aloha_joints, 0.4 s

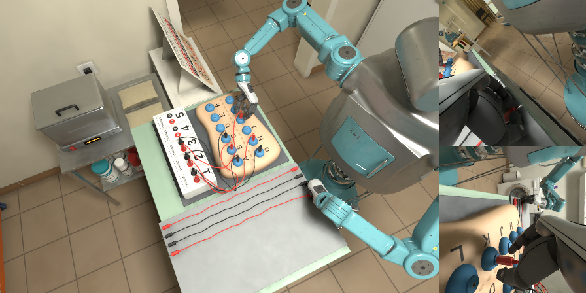R joints 93 105 -104 113 138 -52 -133, 360 -398 950, 58 15 -80, -22 98 3, 18, tips 15 24 125, 15 69 126, 7 43 69. L joints 45 27 -60 115 73 -79 -42, 317 21 855, 0 0 -100, 36 93 0, 1, tips 18 -35 105, 19 -58 107, 7 -43 64. Torso joints 304. Base. Camera 757 87 1896, -22 -39 -89, -83 56 -3
[0.779, 0.478, -1.039, 1.999, 1.267, -1.378, -0.738, 0.01, 0.018, -0.035, 0.105, 0.019, -0.058, 0.107, 0.007, -0.043, 0.064, 1.620, 1.828, -1.821, 1.968, 2.414, -0.916, -2.325, 0.18, 0.015, 0.024, 0.125, 0.015, 0.069, 0.126, 0.007, 0.043, 0.069, 0.304, 0.000, 0.000, 0.000]

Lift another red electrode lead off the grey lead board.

[0.777, 0.479, -1.041, 1.995, 1.264, -1.376, -0.742, 0.01, 0.018, -0.043, 0.102, 0.020, -0.050, 0.102, 0.007, -0.044, 0.063, 1.622, 1.832, -1.811, 1.972, 2.411, -0.923, -2.315, 0.18, 0.015, 0.024, 0.125, 0.015, 0.070, 0.125, 0.007, 0.043, 0.074, 0.304, 0.000, 0.000, 0.000]
